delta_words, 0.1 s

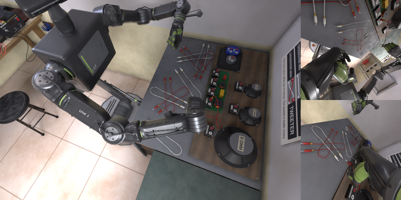R 136 682 293, 9 99 8, 19 -10 98, 0, tips 17 36 105, 19 56 108, 7 44 64, -10 41 57, -22 41 51. L 68 586 641, -45 -9 -89, -8 -99 14, 11, tips 17 -28 106, 17 -65 108, 6 -44 74, -10 -40 66, -21 -39 59. Base. Camera 807, -8 88 46, 100 9 0

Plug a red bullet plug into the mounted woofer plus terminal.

R left 9 up 18 near 19 tipaway 7 ccw 9 tipright 7 open 1t501507497i501493496m500501499r499501499l500501499 L right 0 open 1t500500500i500500500m500500500r500500500l500500500 B500500500
